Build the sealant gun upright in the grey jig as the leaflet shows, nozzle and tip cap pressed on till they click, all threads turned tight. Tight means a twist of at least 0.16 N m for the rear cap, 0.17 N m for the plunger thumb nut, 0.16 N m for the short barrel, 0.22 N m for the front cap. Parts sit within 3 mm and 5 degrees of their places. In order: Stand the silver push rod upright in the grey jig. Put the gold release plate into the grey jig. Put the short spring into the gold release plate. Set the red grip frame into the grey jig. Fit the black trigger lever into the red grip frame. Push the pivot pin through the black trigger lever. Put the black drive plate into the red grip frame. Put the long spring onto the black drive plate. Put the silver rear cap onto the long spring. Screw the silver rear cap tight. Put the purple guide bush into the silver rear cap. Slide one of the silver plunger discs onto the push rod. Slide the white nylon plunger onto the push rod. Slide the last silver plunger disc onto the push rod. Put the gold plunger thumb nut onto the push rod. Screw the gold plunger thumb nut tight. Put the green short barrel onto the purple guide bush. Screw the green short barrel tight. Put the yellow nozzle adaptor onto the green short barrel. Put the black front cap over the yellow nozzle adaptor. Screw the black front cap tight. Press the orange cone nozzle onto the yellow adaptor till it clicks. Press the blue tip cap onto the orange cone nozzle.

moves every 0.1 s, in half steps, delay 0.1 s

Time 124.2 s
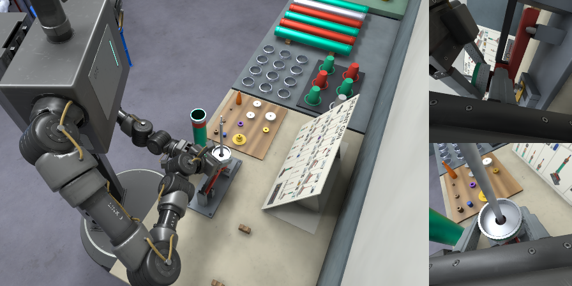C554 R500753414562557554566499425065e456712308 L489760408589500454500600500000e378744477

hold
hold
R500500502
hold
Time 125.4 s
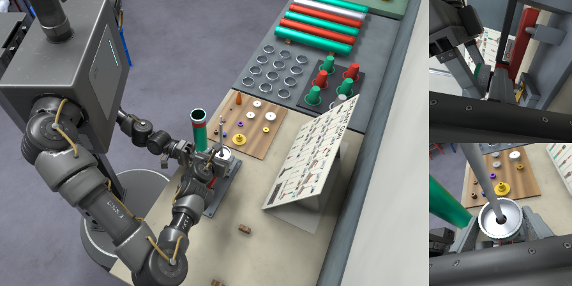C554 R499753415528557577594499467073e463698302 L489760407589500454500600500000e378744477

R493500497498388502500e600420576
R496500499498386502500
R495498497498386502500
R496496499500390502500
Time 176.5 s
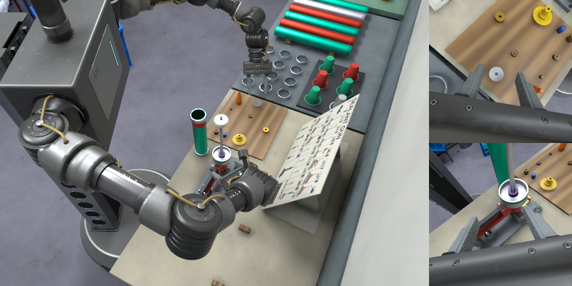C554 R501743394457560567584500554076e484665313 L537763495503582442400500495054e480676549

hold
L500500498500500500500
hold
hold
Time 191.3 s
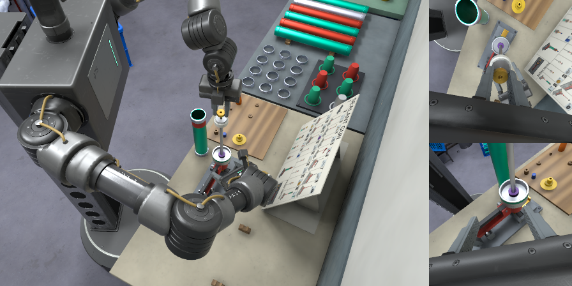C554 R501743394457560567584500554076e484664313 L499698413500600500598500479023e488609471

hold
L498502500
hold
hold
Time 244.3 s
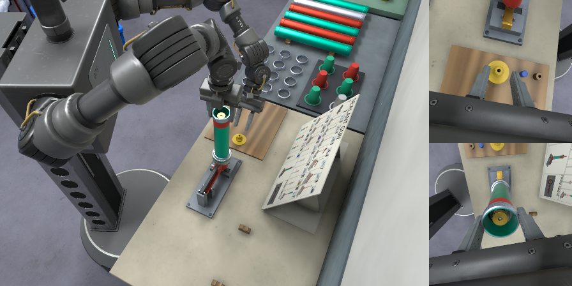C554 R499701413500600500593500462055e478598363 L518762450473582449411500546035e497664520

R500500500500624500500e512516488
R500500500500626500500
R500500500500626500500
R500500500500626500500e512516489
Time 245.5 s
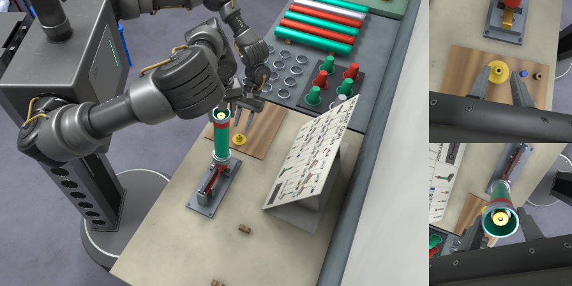C554 R499701413500600500401500485055e485609357 L518762450473582449411500546035e497664520

R500500500500626500500e509518492
R500500500500626500500
R500500498500618500510
R498500498502576500508
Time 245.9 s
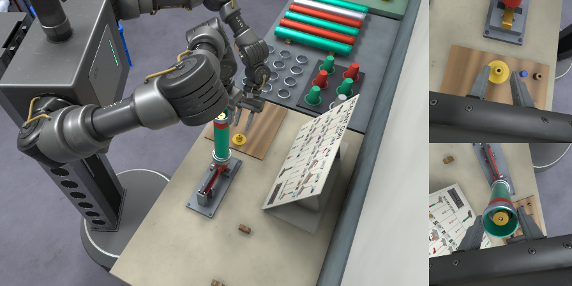C554 R499701413500600500426500567055e487613356 L518762450473582449411500546035e497664520

R498500500502532500500
hold
R500498500
hold
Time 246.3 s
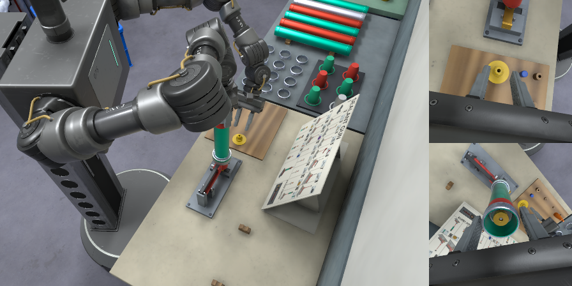C554 R499701413500600500452500588063e488615355 L518762450473582449411500546035e497664520

hold
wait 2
R500500500500452502500e495488505
R500502500500402502500
R500500500500376500500
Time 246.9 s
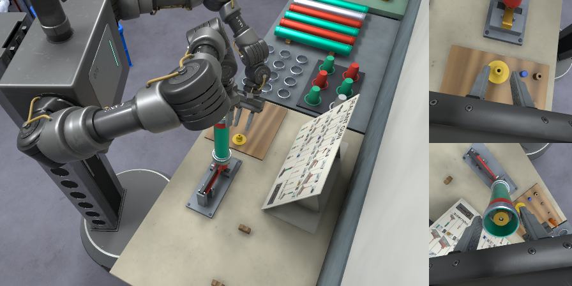C554 R499701413499600500435499576063e488614355 L518762450473582449411500546035e497664520

R498500500500374500500e489480508
R498500500500374500500
R500500500500374500500
R500500500500374498500e489478508
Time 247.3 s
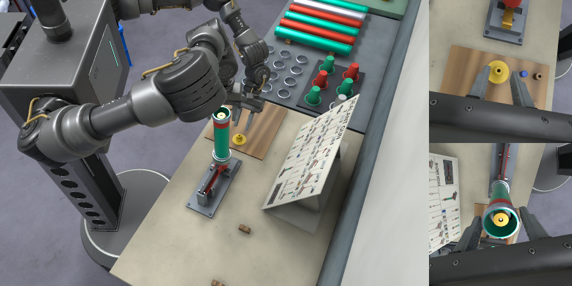C554 R499701413499600500401499488063e485610357 L518762450473582449411500546035e497664520

R500500500500376498500
R498500500502376500500
R500498500502374502500e489480506
R502498498500374500500
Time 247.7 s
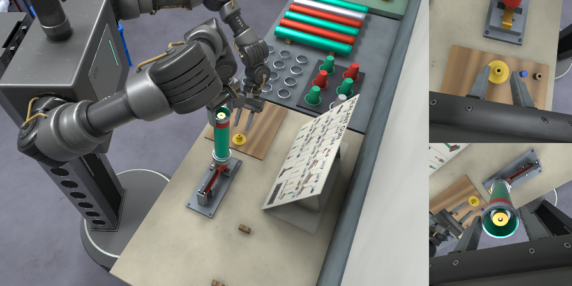C554 R499701413500600500437500422063e484607358 L518762450473582449411500546035e497664520

R500500500500374500500
R498500500500374500500
R500500500500376500500e486480511
R500500500502376500500
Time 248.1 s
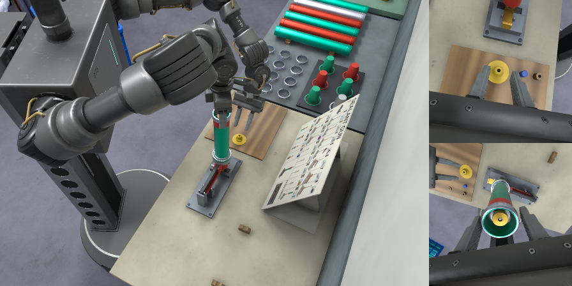C554 R499701413500600500520500402063e482603360 L518762450473582449411500546035e497664520

R500498500502376500500
R500498500502374500500e486480511
R500500500500382500486
R498500500500424500500
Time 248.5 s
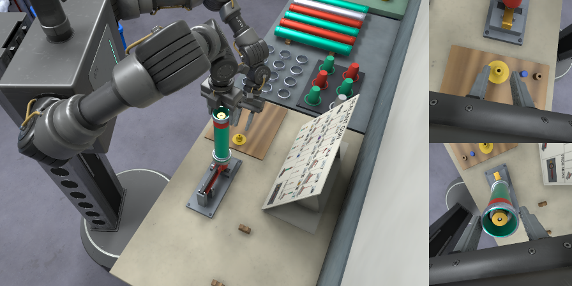C554 R499701413500600500592500461060e478598363 L518762450473582449411500546035e497664520

hold
R500500498500494500500
R500500498500508500500
R500500500500548500500
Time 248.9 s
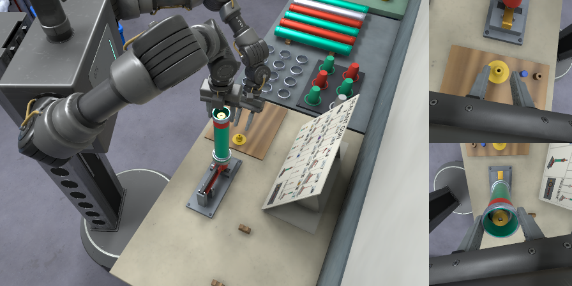C554 R499701413500600500596500474056e478597363 L518762450473582449411500546035e497664520

R500500500500594500500
R500500500500620500500e510514490
R500500498500626500500
R500500500500624500500
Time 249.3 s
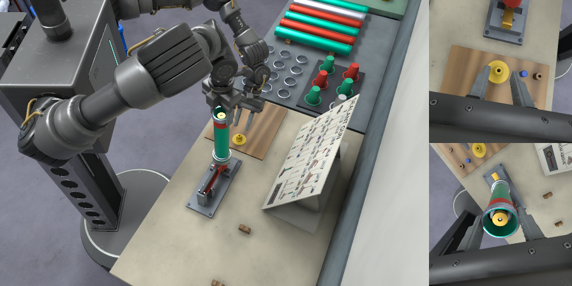C554 R499701413500600500561500421056e479600361 L518762450473582449411500546035e497664520

R500500500500626500500
R500500500500626500500e511518492
R500500498500626500500
R500500500500624500500
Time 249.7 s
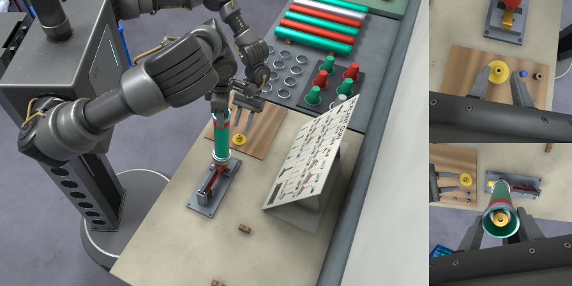C554 R499701413500600500478500402056e482604359 L518762450473582449411500546035e497664520

R498500500500626500500e511518494
R500500500500626502500
R500500500500626502500
R500500500500624502500e511518492
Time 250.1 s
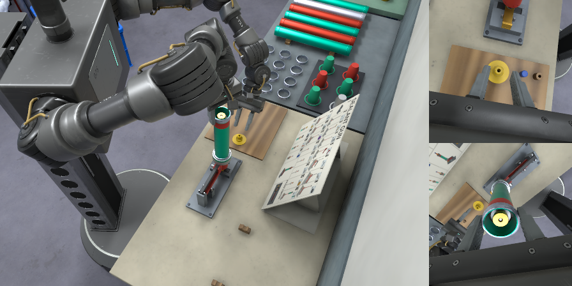C554 R499701413500600500411500454056e484607358 L518762450473582449411500546035e497664520

R498500498500626500500
R498500500500626500500
R498500500500626500500e509518492
R500500500500626502500
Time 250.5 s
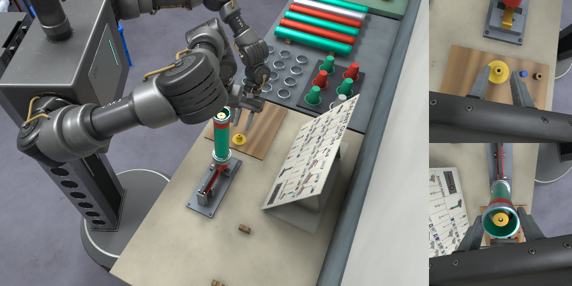C554 R499701413500600500413500549056e487612356 L518762450473582449411500546035e497664520

R500500500500616502510
R498500500500576502507
R498498500502532500500
hold
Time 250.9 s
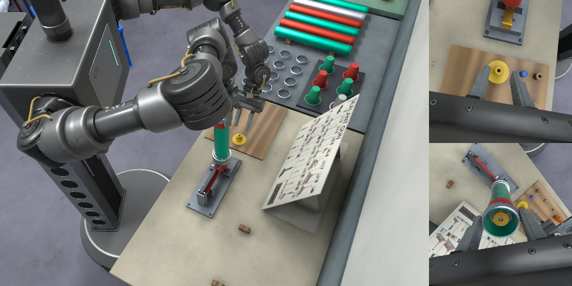C554 R499701413500600500451500587063e488615355 L518762450473582449411500546035e497664520

hold
R500500500500500502500
hold
hold
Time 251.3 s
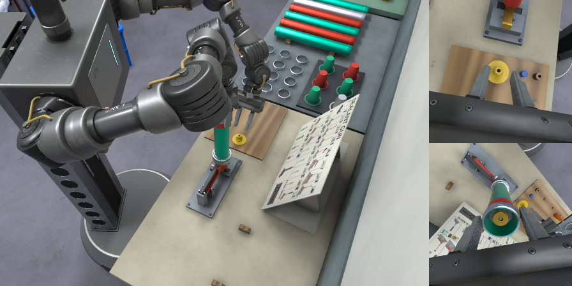C554 R499701413499600500452499588063e488615355 L518762450473582449411500546035e497664520

hold
R498500498500450500500e494488503
R498502498500402498500
R500500500500376498500
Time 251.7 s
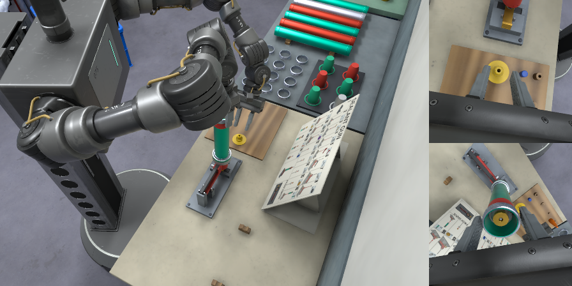C554 R499701413499600500435499576063e488614355 L518762450473582449411500546035e497664520

R500500500500376500500e489480508
R500500500500376500500
R500500500500374500500
R498500500500374500500e489480508
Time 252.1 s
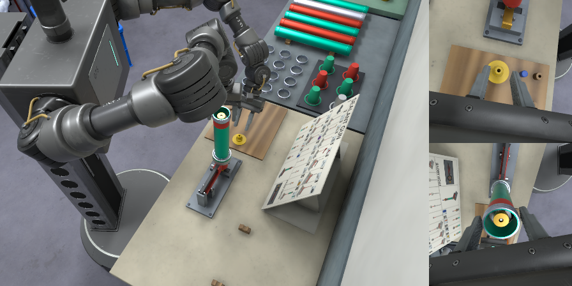C554 R499702413500600500400500499063e486610356 L518762450473582449411500546035e497664520

R500498500500374500500
R500498500500374500500
R500498500500374500500e489480508
R500500498500374500500
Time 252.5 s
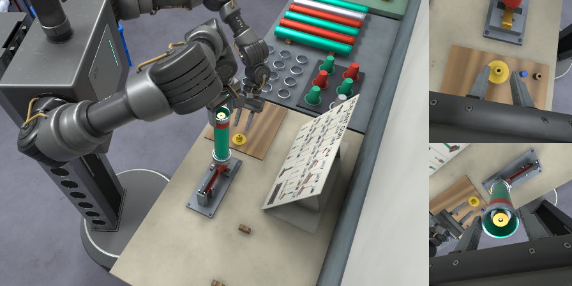C554 R499701413500600500437500422063e484607358 L518762450473582449411500546035e497664520

R500500500500374500500e488478511
R500500500500374500500
R500500500500374500500
R500500500500374500500e485480509
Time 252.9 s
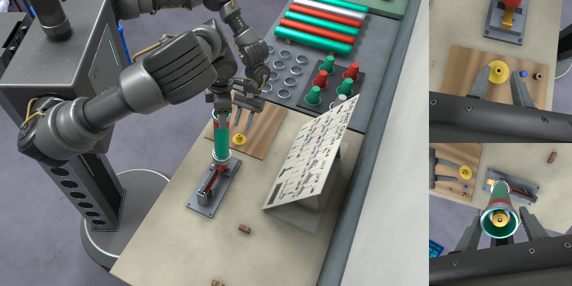C554 R499701413500600499519499402063e482603360 L518762450473582449411500546035e497664520

R500500500500376500500
R498498500500374500500
R498498500500382500487e487482509
R500500500500424500500
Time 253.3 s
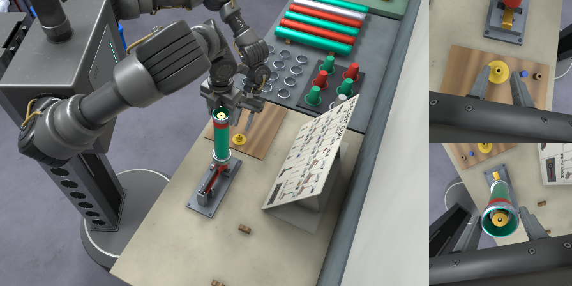C554 R499701413501600500588499452063e479599362 L518762450473582449411500546035e497664520

R500500500500468500500
hold
R500500500500508502500
R500500500502550502500
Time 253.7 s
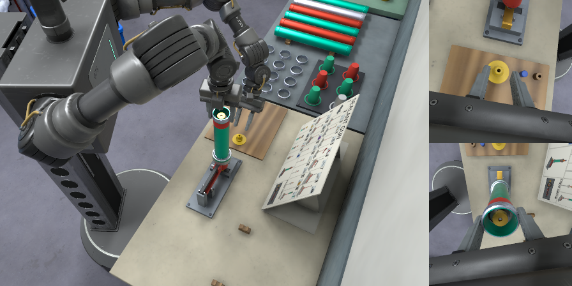C554 R499701413501600500597499474055e478598363 L518762450473582449411500546035e497664520

R500500500502594500500e510512490
R500500500500620500500
R500500500500624500500
R498500500500626500500e512520489
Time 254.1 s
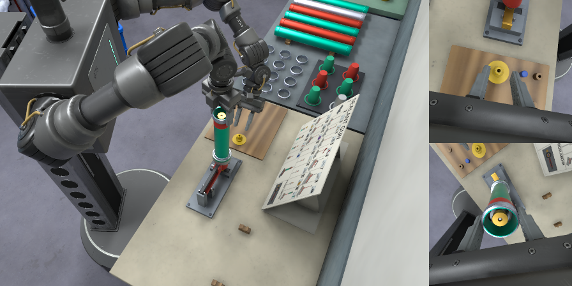C554 R499701413501600500561499421055e479600361 L518762450473582449411500546035e497664520

R500500500500626500500
R500500500500624500500
R500500498502624500500e510518488
R500500498502626500500
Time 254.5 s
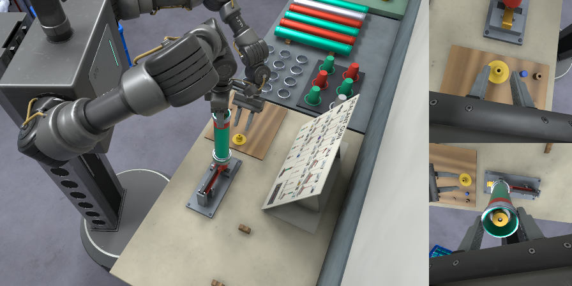C554 R499701413500600499479499402055e482604360 L518762450473582449411500546035e497664520

R500500500502626500500
R500500500500626500500e513518491
R500500500502626500500
R500500500502626500500
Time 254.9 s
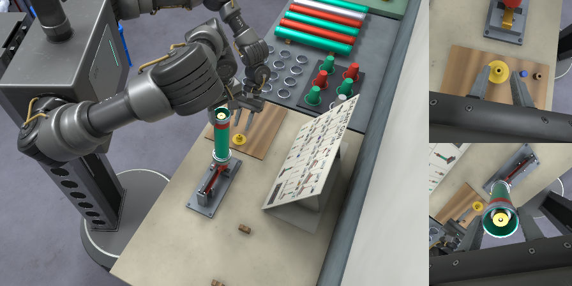C554 R499701413500600499411499454055e484608358 L518762450473582449411500546035e497664520

R500500500500626500500e509518492
R500500500500624500500
R498500500500624500500
R498500498500626500500e507516495
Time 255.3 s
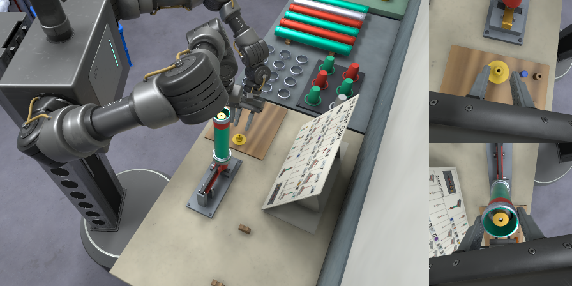C554 R499702413500600500407500538055e486612356 L518762450473582449411500546035e497664520

R500500498500620500500
R500500500500582500500
hold
R500500500500510500500
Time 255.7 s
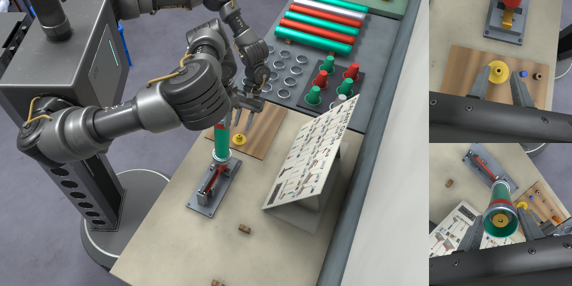C554 R499702413500600500450500587056e488615355 L518762450473582449411500546035e497664520

hold
hold
R500500500500504500510
R500500500500504500507
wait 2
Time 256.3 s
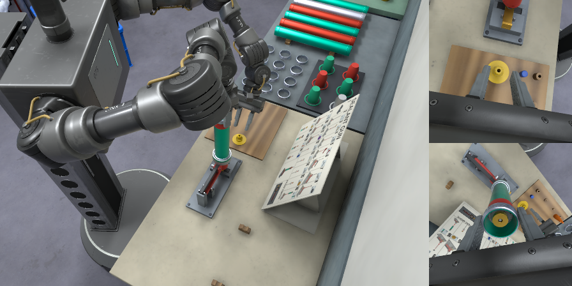C554 R499702413500600500451500587060e488615355 L518762450473582449411500546035e497664520

hold
hold
hold
hold
L496526491500498500500
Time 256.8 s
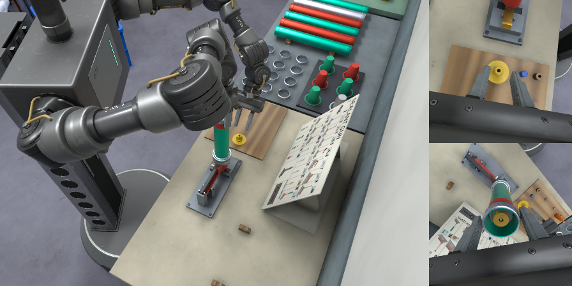C554 R499702413500600500452500588063e488615355 L518762450473582449411500546035e497664520

L493550483
L490560481
L493550487
L494530491
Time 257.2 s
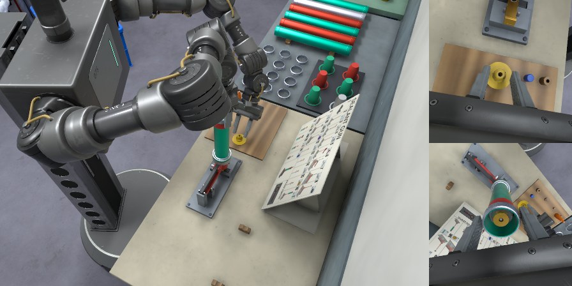C554 R499702413500600500452500588063e488615355 L517771448474582449411500546035e497670517

hold
hold
L498500502500500500474
L500500502
